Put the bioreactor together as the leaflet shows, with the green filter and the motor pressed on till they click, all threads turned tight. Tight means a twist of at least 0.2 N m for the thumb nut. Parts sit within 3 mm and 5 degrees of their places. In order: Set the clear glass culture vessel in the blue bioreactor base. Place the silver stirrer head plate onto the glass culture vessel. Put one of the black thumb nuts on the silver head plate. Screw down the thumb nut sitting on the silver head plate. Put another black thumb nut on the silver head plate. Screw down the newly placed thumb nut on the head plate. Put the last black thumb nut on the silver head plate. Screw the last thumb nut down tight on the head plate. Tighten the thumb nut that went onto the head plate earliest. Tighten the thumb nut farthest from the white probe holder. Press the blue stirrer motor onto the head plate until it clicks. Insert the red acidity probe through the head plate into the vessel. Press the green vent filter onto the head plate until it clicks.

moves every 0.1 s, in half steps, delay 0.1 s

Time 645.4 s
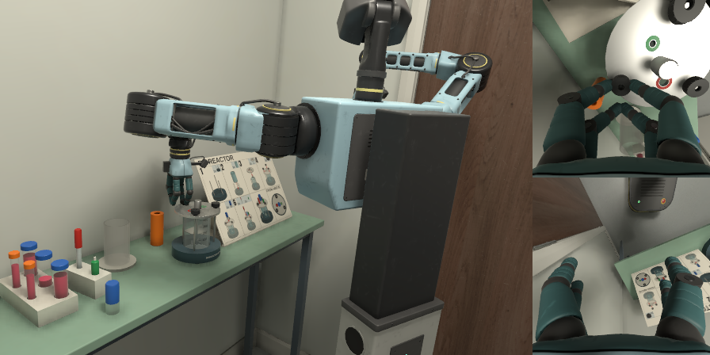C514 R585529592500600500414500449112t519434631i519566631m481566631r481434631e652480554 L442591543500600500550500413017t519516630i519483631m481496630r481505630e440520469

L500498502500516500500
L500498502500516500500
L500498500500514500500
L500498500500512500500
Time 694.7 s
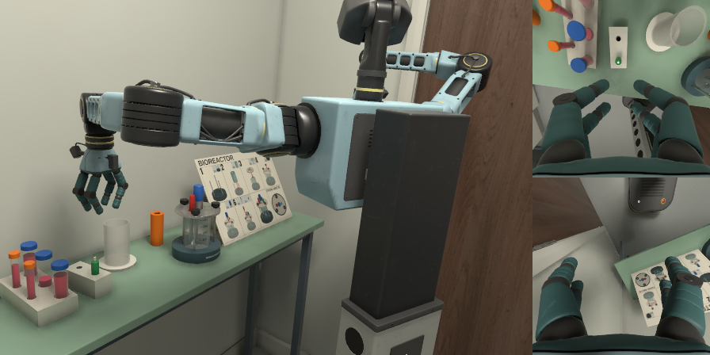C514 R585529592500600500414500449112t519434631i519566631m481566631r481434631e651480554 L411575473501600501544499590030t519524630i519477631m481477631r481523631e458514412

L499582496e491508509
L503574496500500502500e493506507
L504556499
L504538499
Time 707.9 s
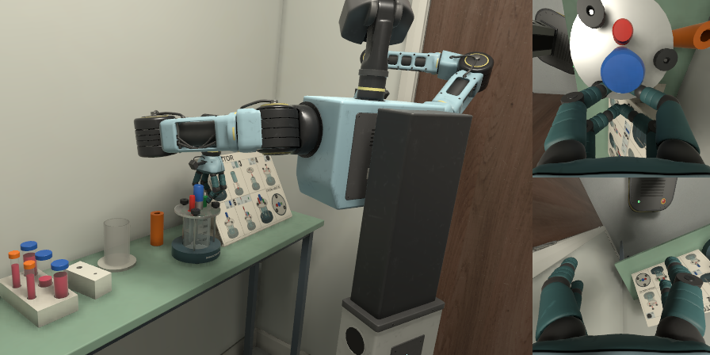C514 R585529592500600500414500449112t519434631i519566631m481566631r481434631e651480555 L464588549499600500415499553008t519511629i519486631m481495627r481504627e442532476

L497528496
L497532496
L497534496
hold
hold
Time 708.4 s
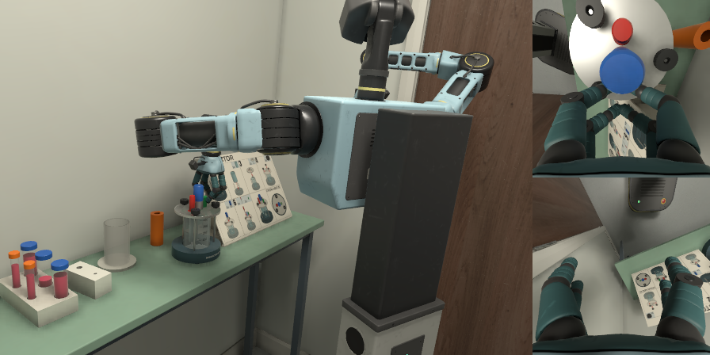C514 R586529592500600500414500449112t519434631i519566631m481566631r481434631e651480555 L464588549499600499415499553008t519512629i519487630m481495627r481504627e442532476

hold
L497522496i500547457
L497514496
L497508496
L499502496t500473484i500540471m500531475r500470475
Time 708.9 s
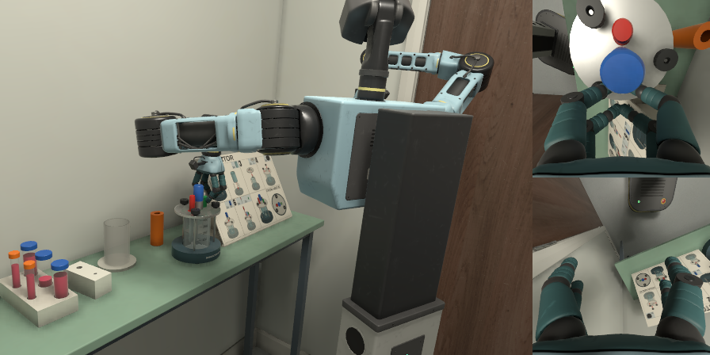C514 R585529592500600500414500449112t519434631i519566631m481566631r481434631e651480555 L464588549499600499415500553009t519512629i519487630m481495627r481504627e442532476

Lt500490496i500516493m500512493r500488493
Lt500501500i500499500m500499500r500501500
Lt500503500i500498500m500497500r500503500
Lt500504500i500497500m500497500r500503500
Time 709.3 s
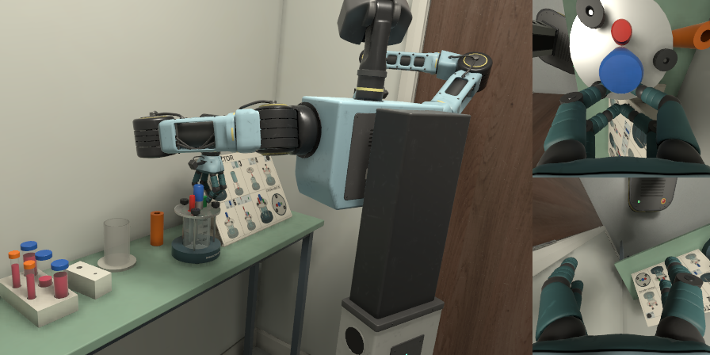C514 R585529592500600500414500449112t519434631i519566631m481566631r481434631e652480554 L463588549500600500415500553012t519513629i519485630m481493628r481505627e442532476

Lm500498500r500502500
hold
Lt500500501m500495501r500506501
Lt500501501i500498500m500492502r500509502
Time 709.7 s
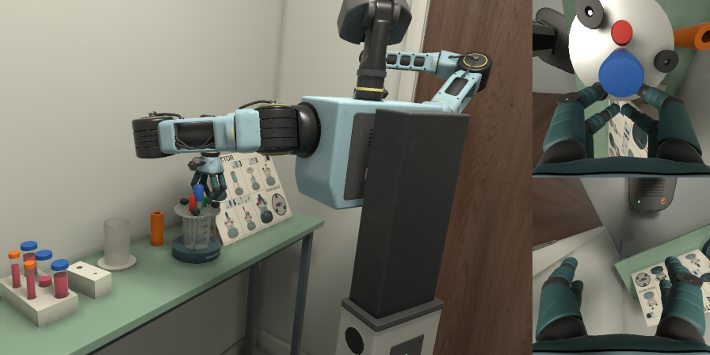C514 R585529592500600500414500449112t519434631i519566631m481566631r481434631e652480554 L463589549500600500415500552018t519517629i519483630m481491628r481508627e442532475

Lt500502502m500492503r500509503
Lt500503501i500498500m500493502r500507502
Li500498501
Lt500501500i500498501
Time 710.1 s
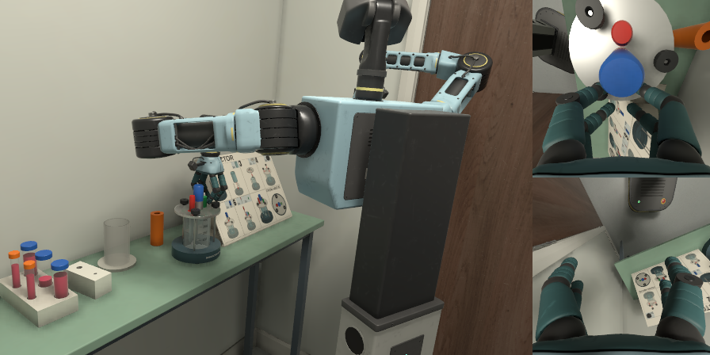C514 R585529592500600500414500449112t519434631i519566631m481566631r481434631e652480554 L463589549500600500415500552021t519519631i519481630m481483630r481517630e442532475

hold
L500496498i500497501
L500482498
L500464498t500506500i500491501m500494501r500507501
L500432498t500518500i500482500m500482501r500519501
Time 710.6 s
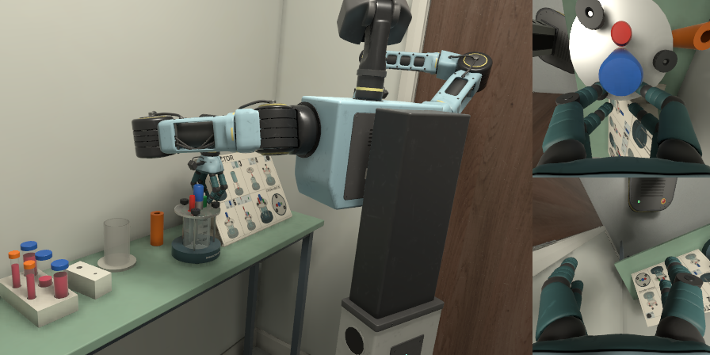C514 R585529592500600500414500449112t519434631i519566631m481566631r481434631e652480554 L463588549500600500415500553024t519520631i519480631m481480630r481519630e442532475

L500404498
L501386496
L501382492
L499392480
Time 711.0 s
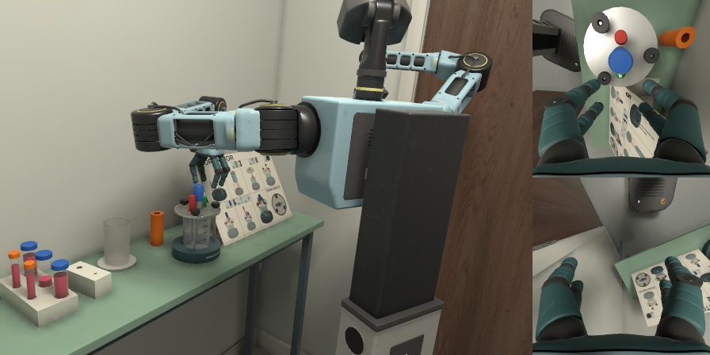C514 R585529592500600500414500449112t519434631i519566631m481566631r481434631e652480554 L463572549500600501415500552057t519537631i519464631m481465632r481536631e441527476

L495408463
L490426442
L486442423e490476440
L483460401
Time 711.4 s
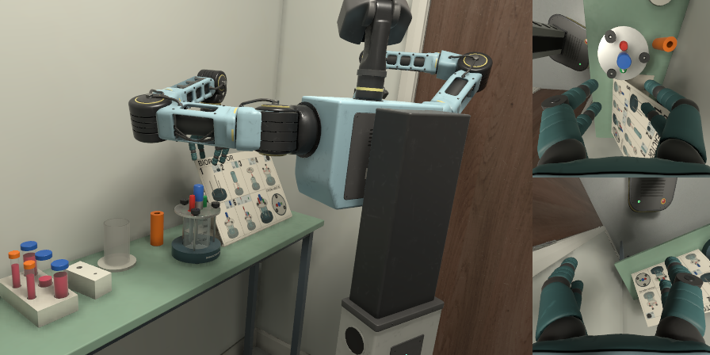C514 R585529592500600500414500449112t519434631i519566631m481566631r481434631e652480554 L462555543500600501415499553059t519538631i519462631m481463631r481537631e440521472

L481474384
L482486377
L481494382
L486498405
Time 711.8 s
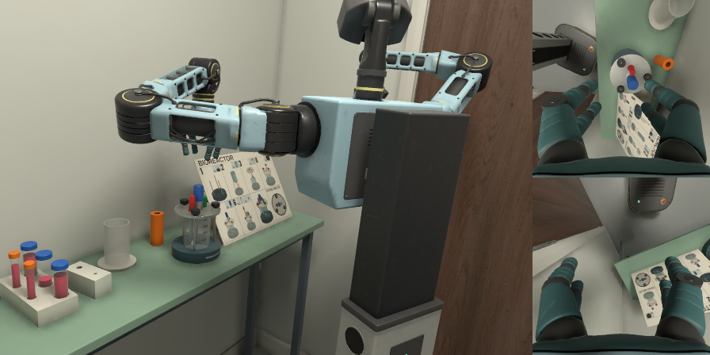C514 R585529592500600500414500449112t519434631i519566631m481566631r481434631e652480554 L459549524500600501415499553059t519538631i519462631m481463631r481538631e439519454

L491500432
L495502463
L498502484
hold
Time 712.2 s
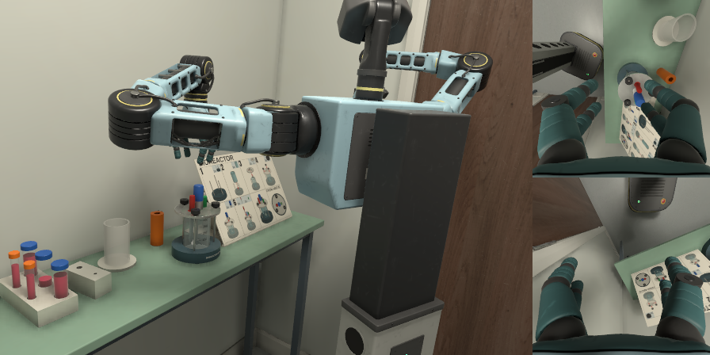C514 R585529592500600500414500449112t519434631i519566631m481566631r481434631e652480554 L457549511500600501415499552059t519538631i519462631m481463631r481538631e442519440

hold
hold
hold
hold
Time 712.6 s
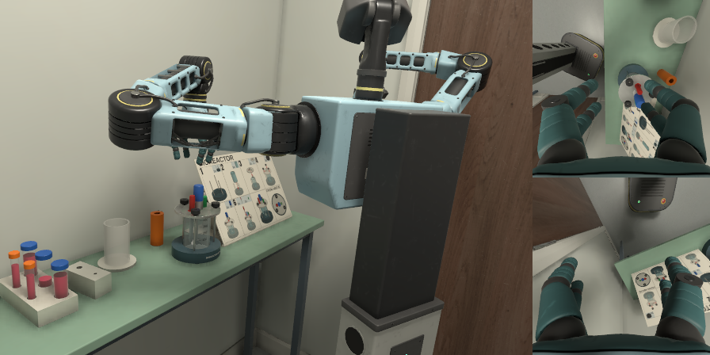C514 R585529592500600500414500449112t519434631i519566631m481566631r481434631e652480554 L457549510500600500415500552059t519538631i519462631m481463631r481538631e442519439

hold
hold
hold
hold
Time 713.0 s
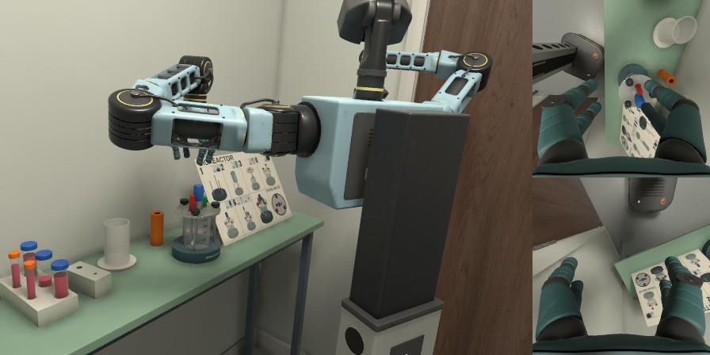C514 R585529592500600500414500449112t519434631i519566631m481566631r481434631e652480554 L457549510500600500415500552059t519538631i519462631m481463631r481538631e442519439

hold
hold
hold
hold
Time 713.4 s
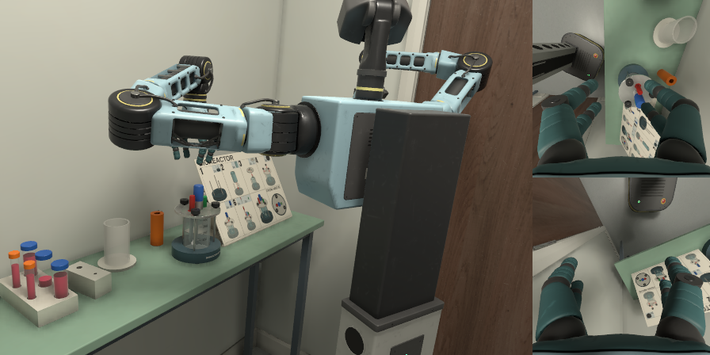C514 R585529592500600500414500449112t519434631i519566631m481566631r481434631e652480554 L457549510500600500415500552059t519538631i519462631m481463631r481538631e442519439

done
